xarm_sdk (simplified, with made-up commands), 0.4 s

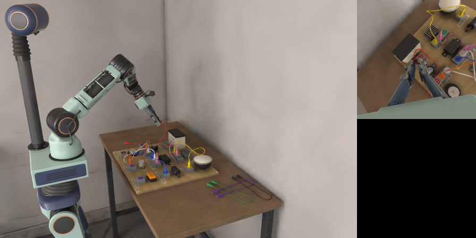R 572 320 176, 47 -25 -85, -54 -84 -5, 10. Base. Camera -58 -1404 873, 38 86 -35, 91 -41 -1
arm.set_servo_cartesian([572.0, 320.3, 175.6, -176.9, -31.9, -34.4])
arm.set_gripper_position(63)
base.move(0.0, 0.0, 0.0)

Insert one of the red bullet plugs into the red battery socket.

arm.set_servo_cartesian([598.2, 292.7, 101.6, -180.2, -36.3, -30.5])
arm.set_gripper_position(0)
base.move(0.3, 0.0, 0.0)
